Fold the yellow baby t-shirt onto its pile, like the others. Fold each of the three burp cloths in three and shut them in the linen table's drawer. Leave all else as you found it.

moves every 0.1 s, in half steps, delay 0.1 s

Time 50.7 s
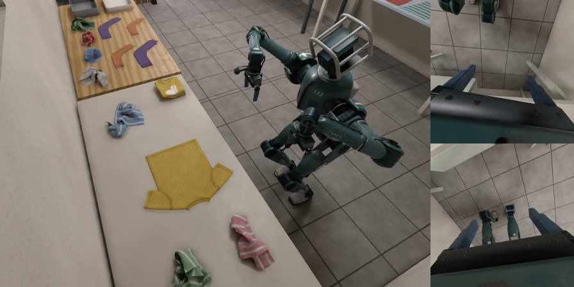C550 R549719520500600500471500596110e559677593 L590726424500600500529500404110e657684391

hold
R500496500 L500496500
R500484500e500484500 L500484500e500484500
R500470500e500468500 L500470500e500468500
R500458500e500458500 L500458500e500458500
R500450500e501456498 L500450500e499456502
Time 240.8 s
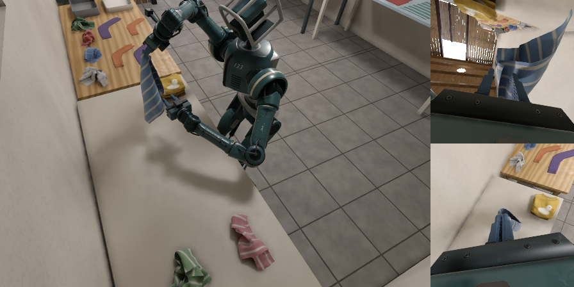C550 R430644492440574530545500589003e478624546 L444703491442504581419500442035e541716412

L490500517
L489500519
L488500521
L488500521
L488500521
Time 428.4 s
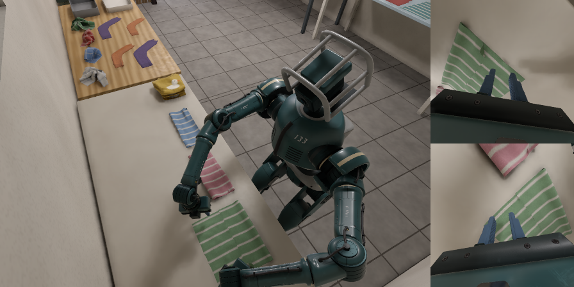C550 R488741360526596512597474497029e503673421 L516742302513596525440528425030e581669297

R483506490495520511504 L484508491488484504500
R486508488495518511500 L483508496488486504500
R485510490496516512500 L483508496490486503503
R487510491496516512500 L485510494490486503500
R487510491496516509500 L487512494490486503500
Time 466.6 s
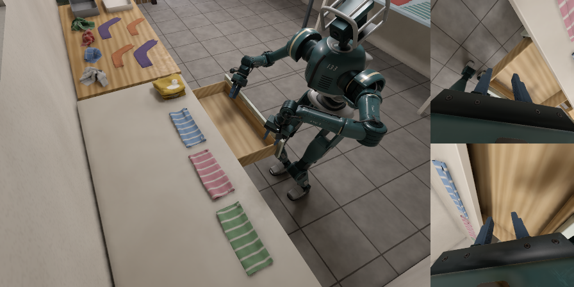C550 R526746541462576447551565556039e588736625 L563727442484598509416482551043e641672406

R468490458516488494503 L468508514500502500500
R471490462516488494500 L468508514
R473492466516488494500 L466506513
R475490470513486495500 L466506513498500499500
R476490471512484496500 L468506514e468496521
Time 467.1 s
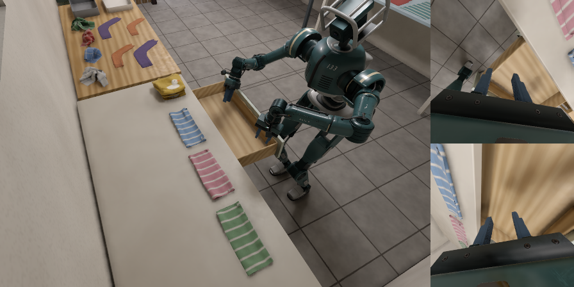C550 R518743530471585456547552571042e571732610 L555729446485598509416483552043e632672411

R477490474512486496500 L470508515e471496521
R479490475513486495500 L469506512500500500500
R479492475513486495500 L469506512
R479492475512486496500 L469506512500502500500
R479492478512486496500 L471508514
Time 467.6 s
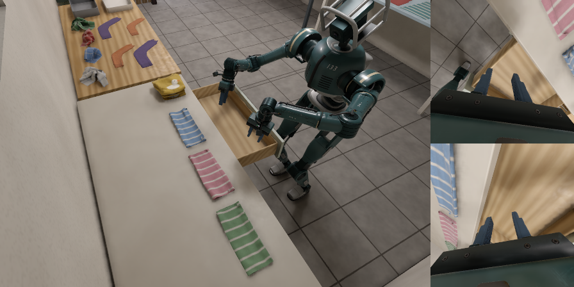C550 R512741523481591464539541583042e561726597 L546730449486599508416484552043e623672417

R481492479512486496500 L471506514
R482492480511488495500 L471506514498500499500
R484492481511488495500 L472506512
R486492482510488497500 L473506510
R486494482510488497500 L473506510
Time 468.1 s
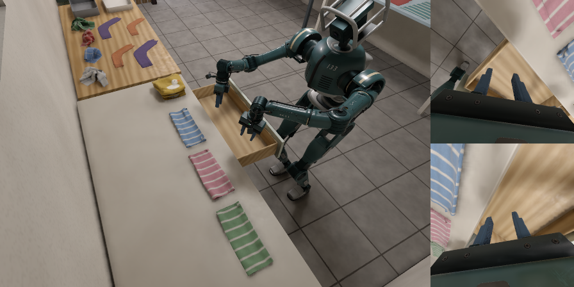C550 R506738517489595472529530591042e554718586 L538732453487599508416485553043e616674423

R487494484510488497500 L475504511500502500500
R489494485510490497500 L477504511
R489494487510490497500 L479504509
R491494489508490499500 L479506509500500500500
R493494490508492499500 L480506508
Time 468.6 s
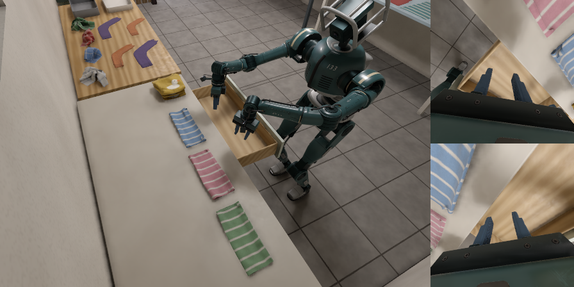C550 R503737513495598480520520596042e551711577 L532734456487599508417485553043e610676429

R491494491507492497500 L481504509
R494494491507492497500 L483502507498500499500
R495496494507494497500 L487502505
R496496495503496500500 L492502504
hold
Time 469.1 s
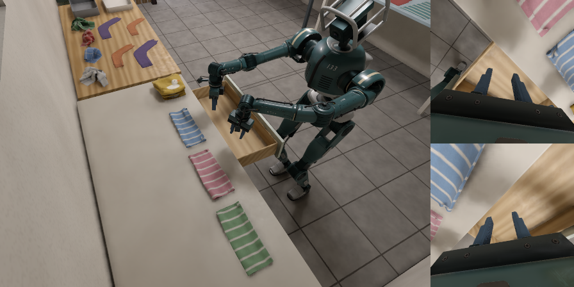C550 R501735511498599487513513598042e550706571 L527735458488599507417486554043e606677435

R500500500
hold
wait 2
B502498500
B509493500
B518485501
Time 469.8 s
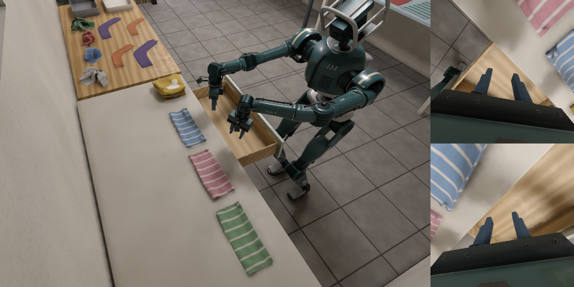C550 R501735511498599487512513598042e549706571 L526735458488599507417486553043e605677436

B527478501
B533472501
B537469501
B539468501
B537469501
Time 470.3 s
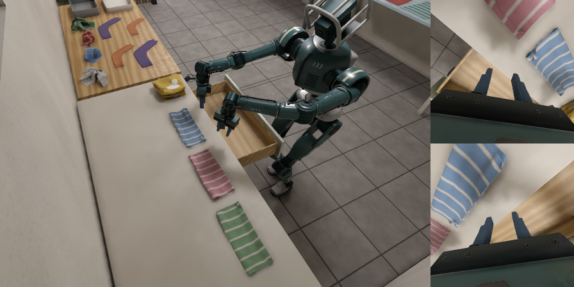C550 R483735515498599487512513598042e531706575 L508735463488599507416486553043e588677440

B533472501
B526478501
B518485501
B509493501
hold
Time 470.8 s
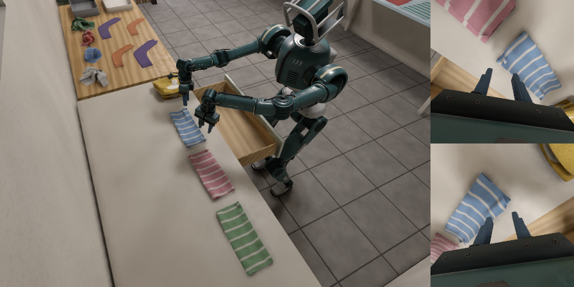C550 R462736520498599487512513598042e510706580 L488735468488599507416487553043e567677446

hold
hold
hold
hold
hold
R497504500 L498504499
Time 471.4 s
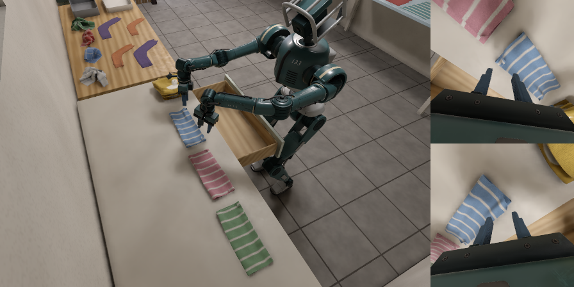C550 R462735520498599487512513598042e510706580 L488735468488599507416486553043e567677446

R493508503 L498510499
R492510504 L496514499
R491512506 L496514499
R489514505 L497516498
R489516505 L497518498
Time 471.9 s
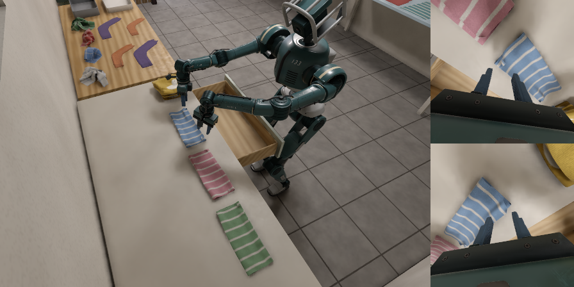C550 R460737520498599487512513598042e510706580 L487737467488599507416486553043e566679446

R490516503 L497520498
R493518503 L497520498500502500500
R496518502 L498520499
R497518500 L498520499
R499518502 L500518500
